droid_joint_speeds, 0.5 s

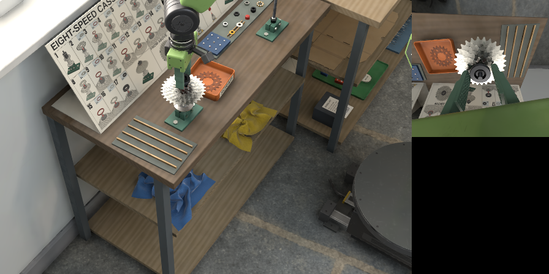R joints 2 43 104 0 33 -158, 854 -24 151, 0 0 -100, 41 91 0, 44. Torso joints 661. Base. Camera 931 1212 1427, -7 -63 -78, -99 10 1

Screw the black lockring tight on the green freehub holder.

[0.00, 0.00, 0.00, 0.00, 0.00, 0.00, 0.72, 0.000, 0.000, 0.000, 0.000]
